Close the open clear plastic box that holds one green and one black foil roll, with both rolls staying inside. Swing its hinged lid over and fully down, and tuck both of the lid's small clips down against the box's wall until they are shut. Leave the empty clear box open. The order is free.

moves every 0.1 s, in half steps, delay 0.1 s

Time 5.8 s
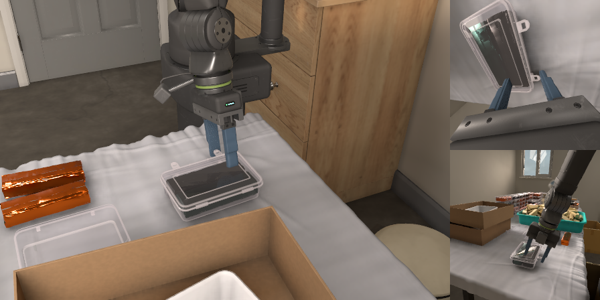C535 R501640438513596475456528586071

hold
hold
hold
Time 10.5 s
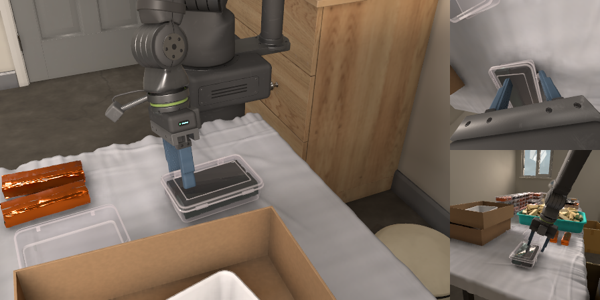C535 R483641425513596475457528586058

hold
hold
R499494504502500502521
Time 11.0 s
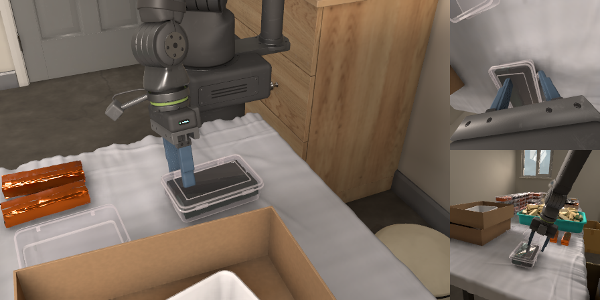C535 R483640425512596475457528586056

R497420508500500500540
R497404506500500500540
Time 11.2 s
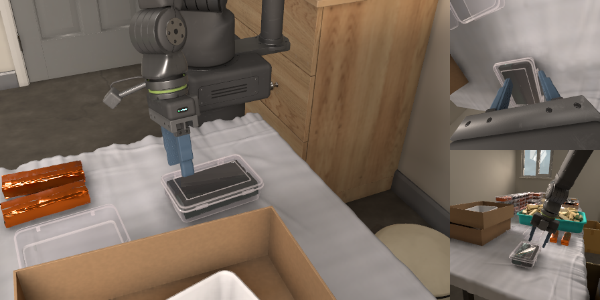C535 R482633426512596475457528586062

R497398504500500500537
R500416502
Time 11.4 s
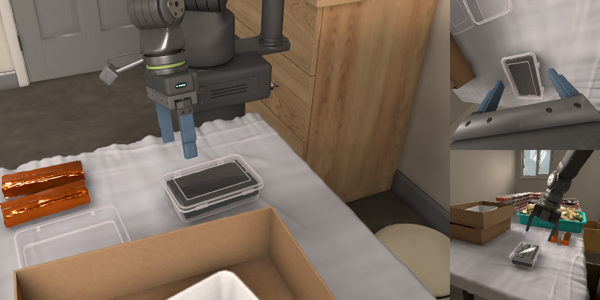C535 R482623426512596475457528586096

R500438500
R500468500
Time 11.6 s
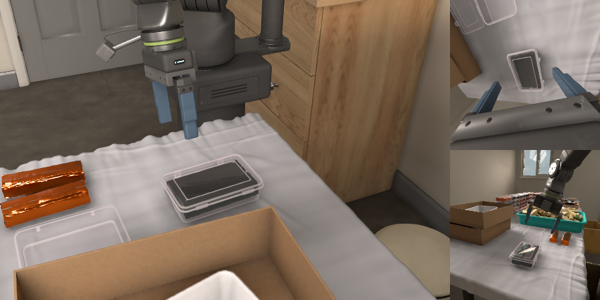C535 R482614426512596475457528586110

hold
hold
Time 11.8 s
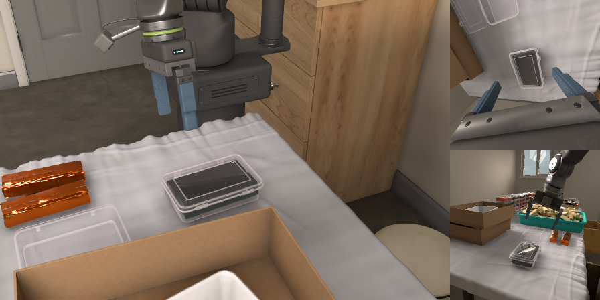C535 R482612427512596475457528586110

hold
hold
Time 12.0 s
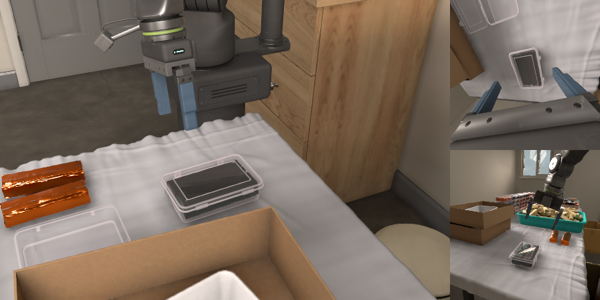C535 R482612427512596475457528586110

hold
hold
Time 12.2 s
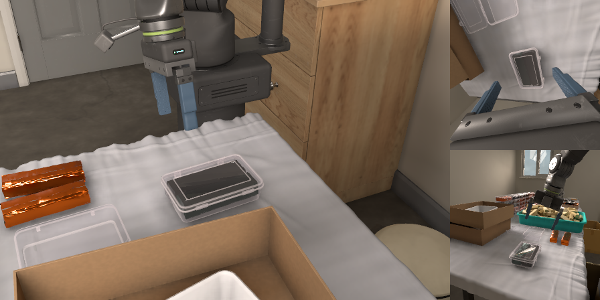C535 R482612427512596475457528586110

hold
hold
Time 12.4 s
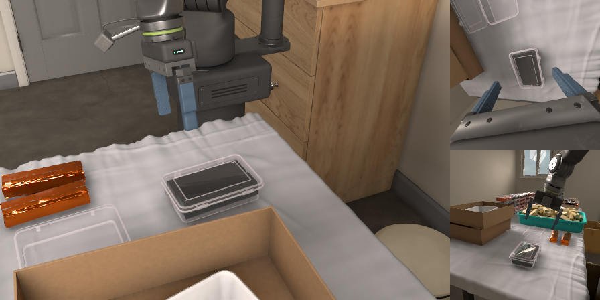C535 R482612427512596475457528586110

hold
hold
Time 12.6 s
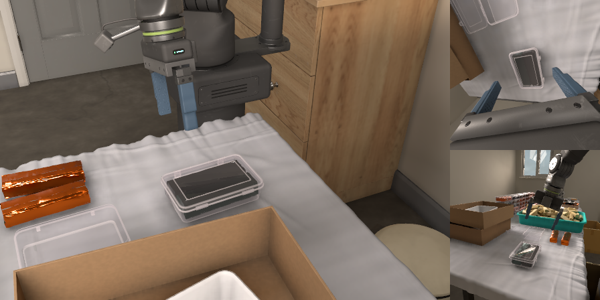C535 R482612427512596475457528586110

done
